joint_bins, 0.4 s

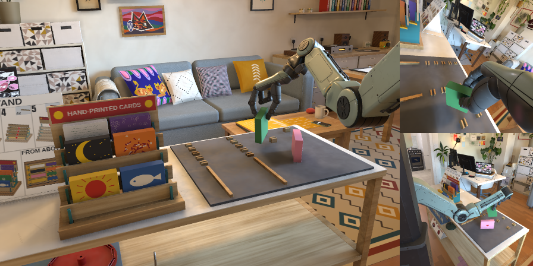R joints 81 41 72 39 -95 -46, 323 -618 131, 12 13 -98, 92 -39 6, 18, tips 20 38 148, 30 75 150, 8 75 150, -14 51 68. Torso joints 594. Base. Camera 463 467 469, 8 -93 -35, -100 -7 -4

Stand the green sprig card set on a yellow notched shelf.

117 96 191 106 142 94 7 128 128 128 128 128 128 128 128 128 128 128 128 128 128 128 128
